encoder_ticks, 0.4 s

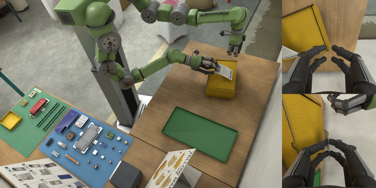R joints -37 -20 30 91 -39 -53 68, 574 -2 140, 96 2 -28, 28 0 96, 0, tips 18 -6 146, 18 6 147, -18 6 146, -18 -6 146. L joints -5 31 47 23 42 -119 -62, 665 140 133, 8 -3 -100, 31 95 0, 12, tips 18 14 146, 18 -14 146, -18 -14 147, -18 14 147. Torso joints 768. Base. Camera 571 -881 1128, -30 51 -80, 94 29 -17
1626,1821,2393,3084,1607,1450,2825,0,18,-6,146,18,6,147,-18,6,146,-18,-6,146,1990,2404,2582,2308,2520,696,1339,12,18,14,146,18,-14,146,-18,-14,147,-18,14,147,768,0,0,2048

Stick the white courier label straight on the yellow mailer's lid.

1641,1838,2452,3047,1809,1307,2743,0,18,3,141,18,-9,139,-18,-4,140,-18,2,142,1955,2433,2543,2295,2499,731,1356,12,18,14,146,18,-14,146,-18,-14,147,-18,14,147,768,0,0,2048
